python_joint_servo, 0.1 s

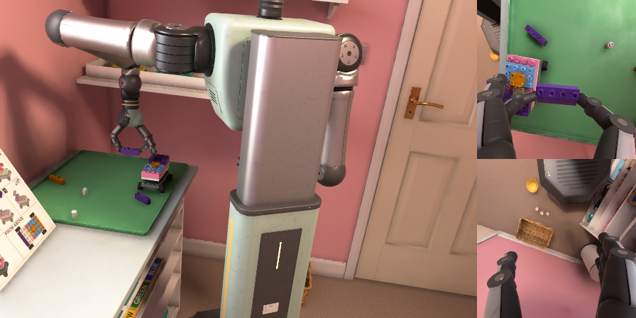R joints -14 3 -15 128 -2 -114 -74, 348 -157 92, 0 0 -100, 0 100 0, 126, tips 0 -75 145, 23 74 147, 0 74 147, -23 74 147. L joints 96 53 -117 108 -74 4 32, 427 311 140, -18 2 -98, 36 93 -5, 57, tips 0 39 139, 23 -83 143, 0 -36 138, -23 -77 145. Torso joints 756. Base. Camera -959 452 716, 85 -34 -39, -33 -94 9
right.servo_j([-0.237, 0.051, -0.253, 2.238, -0.027, -1.996, -1.288])
right.gripper.move(0.126)
right.move_thumb(0.000, -0.075, 0.145)
right.move_index(0.023, 0.074, 0.147)
right.move_middle(0.000, 0.074, 0.147)
right.move_ring(-0.023, 0.074, 0.147)
left.servo_j([1.667, 0.919, -2.050, 1.883, -1.287, 0.068, 0.565])
left.gripper.move(0.057)
left.move_thumb(0.000, 0.039, 0.139)
left.move_index(0.023, -0.083, 0.143)
left.move_middle(0.000, -0.036, 0.138)
left.move_ring(-0.023, -0.077, 0.145)
torso.move(0.756)
base.move(0.000, 0.000, 0.000)

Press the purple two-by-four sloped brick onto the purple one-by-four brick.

right.servo_j([-0.237, 0.051, -0.253, 2.240, -0.027, -1.998, -1.288])
left.servo_j([1.648, 0.796, -2.019, 1.879, -1.279, 0.077, 0.633])
left.gripper.move(0.042)
left.move_thumb(0.000, 0.014, 0.130)
left.move_index(0.023, -0.079, 0.144)
left.move_middle(0.000, -0.003, 0.125)
base.move(0.000, 0.000, -0.001)
